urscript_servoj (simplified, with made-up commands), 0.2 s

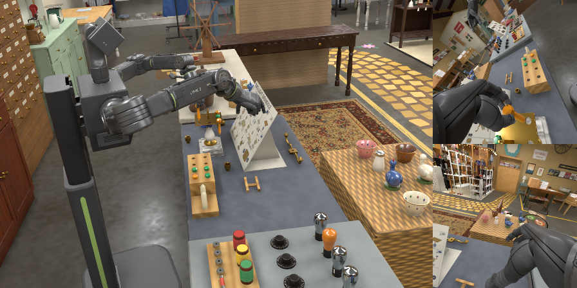R joints 3 112 9 112 99 -49 65, 501 -360 398, 21 44 -87, 90 -44 0, 53, tips 12 -5 104, 12 84 105, 5 37 62, -8 34 55, -18 33 50. L joints 84 58 -77 116 102 -63 -19, 451 132 256, 0 0 -100, -27 96 0, 15, tips 12 -27 104, 20 -53 105, 4 -54 105, -8 -36 47, -18 -35 43. Torso joints 702. Base. Camera -21 -1568 961, 27 84 -46, 94 -34 -7
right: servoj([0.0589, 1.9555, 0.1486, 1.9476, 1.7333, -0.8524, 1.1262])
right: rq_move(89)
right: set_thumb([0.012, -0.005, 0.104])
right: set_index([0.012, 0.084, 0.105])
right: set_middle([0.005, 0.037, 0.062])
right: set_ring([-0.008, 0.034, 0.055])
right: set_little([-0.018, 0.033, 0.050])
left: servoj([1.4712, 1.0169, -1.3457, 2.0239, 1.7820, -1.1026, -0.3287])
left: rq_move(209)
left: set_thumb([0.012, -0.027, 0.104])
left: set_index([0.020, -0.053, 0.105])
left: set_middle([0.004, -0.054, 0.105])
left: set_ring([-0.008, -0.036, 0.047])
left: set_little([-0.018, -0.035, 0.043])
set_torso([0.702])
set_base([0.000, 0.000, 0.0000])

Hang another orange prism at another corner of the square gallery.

right: servoj([0.0580, 1.9559, 0.1492, 1.9470, 1.7344, -0.8525, 1.1260])
right: rq_move(88)
right: set_index([0.012, 0.083, 0.105])
right: set_middle([0.005, 0.037, 0.061])
right: set_little([-0.018, 0.033, 0.049])
left: servoj([1.4574, 1.0180, -1.3488, 2.0159, 1.7935, -1.0983, -0.3387])
left: rq_move(254)
left: set_thumb([0.013, -0.040, 0.100])
left: set_index([0.018, -0.045, 0.102])
left: set_middle([0.005, -0.047, 0.103])
left: set_ring([-0.009, -0.037, 0.047])
set_base([0.000, 0.000, 0.0002])
